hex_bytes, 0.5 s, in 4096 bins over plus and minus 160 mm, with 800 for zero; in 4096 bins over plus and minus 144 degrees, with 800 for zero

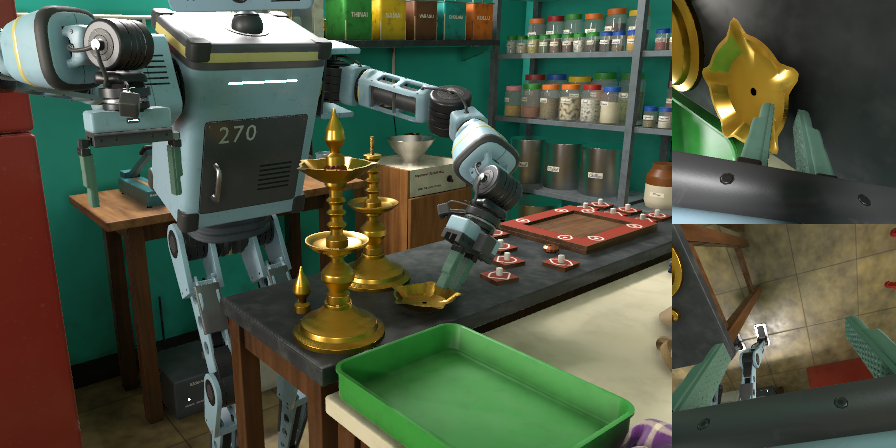R -298 185 872, 0 100 0, -82 0 -57, 110. L 203 418 1069, -48 82 -31, 68 58 46, 20. Base. Camera 449, -1 26 96, 100 2 0

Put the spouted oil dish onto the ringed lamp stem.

800800800800800800000807803857800800800D05800800800
